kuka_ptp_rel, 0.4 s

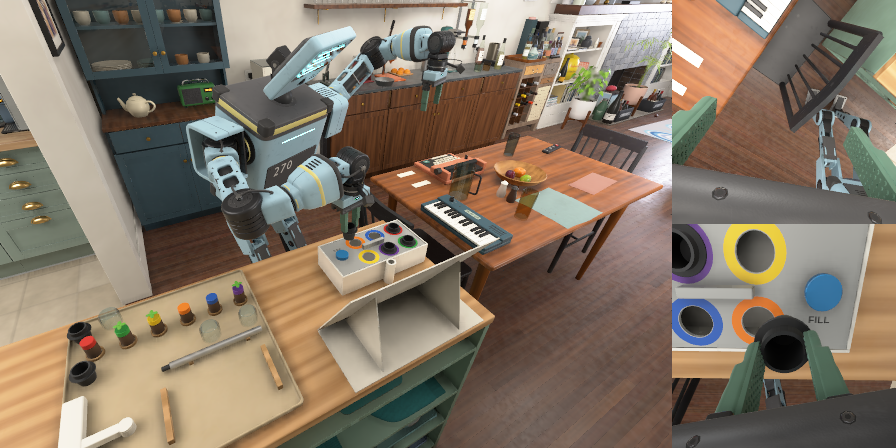R joints 104 34 -75 107 89 -102 84, 454 -134 161, 0 0 -100, -18 -98 0, 35. L joints 3 129 31 87 127 -100 16, 425 440 389, 0 0 -100, 0 -100 0, 110. Torso joints 463. Base. Camera 899 -830 756, -47 66 -58, 81 59 1

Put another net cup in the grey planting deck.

R: PTP_REL {A1 0.43, A2 -14.59, A3 -1.62, A4 -14.52, A5 -3.07, A6 0.70, A7 -0.62}
R: GRIP(0.7)
L: PTP_REL {A1 -0.02, A2 0.07, A3 0.03, A4 0.05, A5 0.04, A6 0.02, A7 0.08}
